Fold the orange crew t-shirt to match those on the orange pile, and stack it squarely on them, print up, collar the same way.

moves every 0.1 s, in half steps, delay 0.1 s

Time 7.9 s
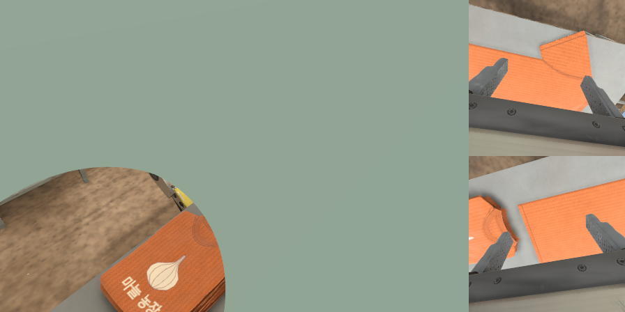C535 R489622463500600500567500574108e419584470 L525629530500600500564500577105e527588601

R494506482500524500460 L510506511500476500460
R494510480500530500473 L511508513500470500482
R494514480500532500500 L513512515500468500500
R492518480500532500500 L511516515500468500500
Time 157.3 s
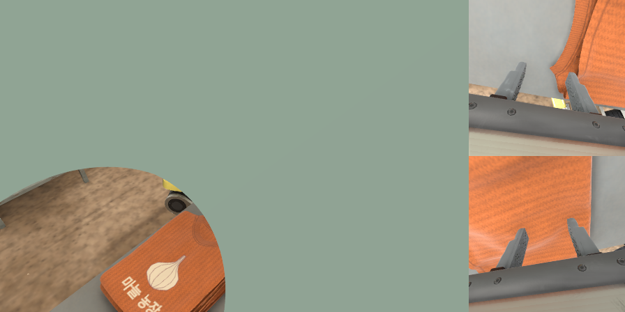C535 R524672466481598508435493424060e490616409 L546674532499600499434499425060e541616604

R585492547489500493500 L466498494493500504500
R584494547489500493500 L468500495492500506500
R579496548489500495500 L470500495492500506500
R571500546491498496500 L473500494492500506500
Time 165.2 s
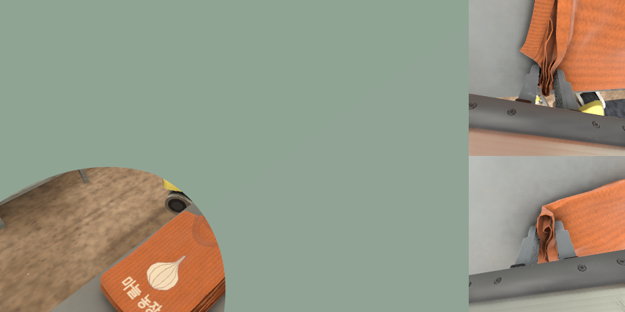C535 R568689493479595476438468428024e530619457 L526689527478594475438467429023e542630612

R497504497492500506493 L497504497492500506493
R494504492485500513500 L495504495487500511500
L496506493489500510500
R495506495495500503504 L497504495497500503493
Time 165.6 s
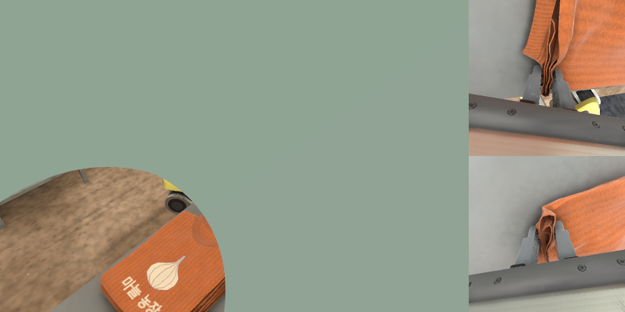C535 R568689493475592470440461431024e532620460 L525689527473592470440460431017e541633615

hold
R499506498500500502504 L500504500500500500496
L500504500
R499506498500500500504
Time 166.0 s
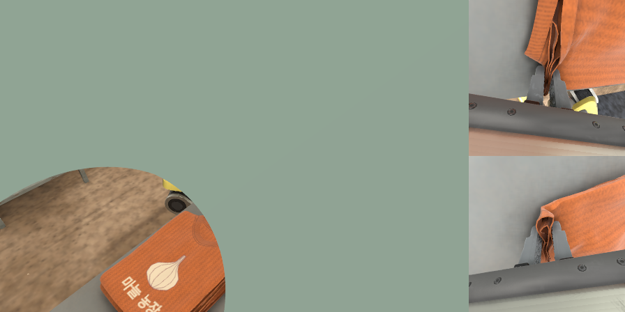C535 R567689492473591469440459431015e532620461 L525689526473591469440459431010e541633615

R500506500500500500504
L501506502502500500497
R502508500502500499504
R502506500502500499500 L501506502502500500497
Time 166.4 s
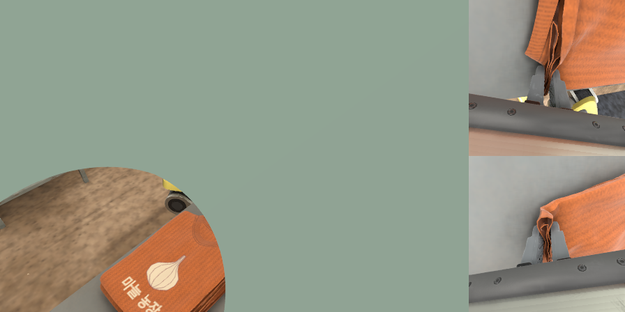C535 R567689492473591469440459431012e532620461 L525689526473591469440459431009e541633615

L502506500502500499504
R502508500500500500504
hold
L501506502
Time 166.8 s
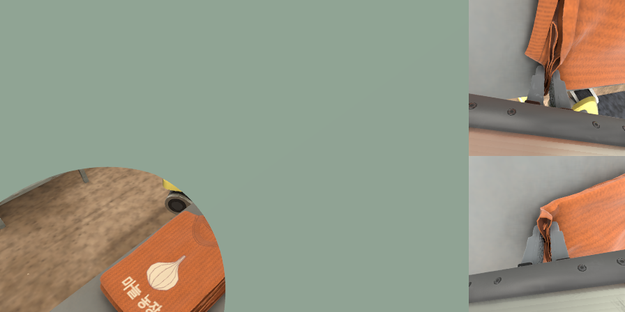C535 R567689492473591468440458431011e532620461 L525689526473591469440459431009e541633614

R502508500502500499500
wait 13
R502494499505500495500 L500492502504500499500
R502480499510500492500 L500476500507500496500
R502464499513500491504e484470474 L500462498513500491500
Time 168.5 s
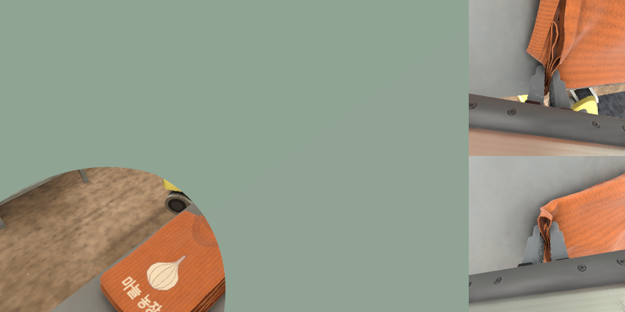C535 R567686492475593472439462430010e531618458 L525687526475592471439462430009e541631613

R502452499513500489500e478462472 L500450498513500489500
R502446500515500487504 L502444500513500489500
R506446501515500487500 L506446501515500489500
R508446500516500485500 L508446500517500488500
